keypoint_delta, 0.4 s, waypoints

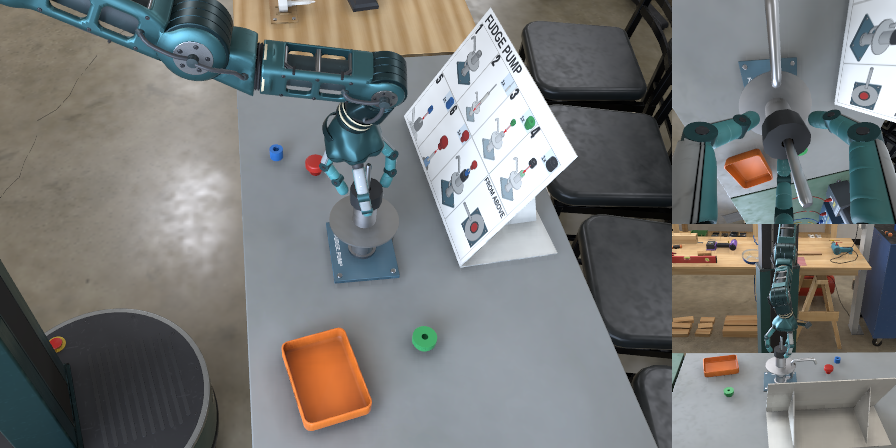R 66 854 784, 20 97 -11, 87 -23 -43, 66, tips 0 -41 153, 36 21 152, -36 21 152. Base. Camera 1817, 2 77 64, 100 -2 0

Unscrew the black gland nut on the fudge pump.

R520500513522499514401502432t500499500i499500499m499500500 B500500500
